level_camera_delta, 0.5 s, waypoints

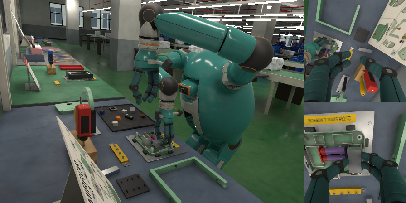R 80 424 780, -1 100 0, 51 0 -86, 24, tips 0 -22 145, 12 19 146, -12 19 146. L -9 193 611, -1 100 0, -65 -1 -76, 20, tips 0 19 146, 12 -18 146, -12 -18 147. Base. Camera 483, 3 31 95, 100 -9 0

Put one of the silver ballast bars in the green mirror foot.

R501517499500500500485t500521492i500484494m500484494 L500500500500500500501t500500500i500501500m500500499 B500500500
